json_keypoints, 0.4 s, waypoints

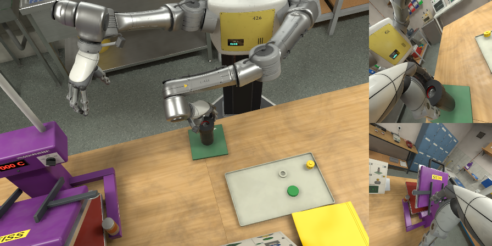R 629 -480 504, 0 0 -100, 87 -50 0, 104, tips 9 -10 133, 25 112 135, 7 113 135, -11 113 131. L 507 -180 145, 0 0 -100, 74 -67 0, 66, tips 12 -9 134, 26 -91 135, 6 -91 135, -11 -47 60. Camera 1267 -86 1321, -54 -12 -83, -4 99 -12
{"right": {"points": [629.1, -479.9, 624.3, 575.6, -449.0, 504.3, 682.7, -510.9, 504.4], "thumb": [8.8, -10.0, 133.1], "index": [24.9, 112.2, 134.9], "middle": [6.5, 112.7, 135.3], "ring": [-11.4, 113.1, 131.3]}, "left": {"points": [507.8, -179.8, 265.2, 539.5, -208.4, 145.1, 475.4, -150.9, 145.3], "thumb": [11.8, -8.9, 133.9], "index": [26.3, -90.9, 135.4], "middle": [6.3, -91.5, 135.3], "ring": [-10.9, -47.1, 60.3]}}

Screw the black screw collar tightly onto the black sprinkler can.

{"right": {"points": [629.2, -479.5, 624.4, 575.8, -448.7, 504.3, 682.9, -510.5, 504.5]}, "left": {"points": [507.8, -179.6, 265.8, 555.2, -189.1, 145.8, 460.7, -169.2, 145.8], "thumb": [11.3, -4.3, 133.9], "index": [25.8, -97.1, 135.5], "middle": [6.3, -96.9, 135.4], "ring": [-10.9, -44.2, 70.2]}}
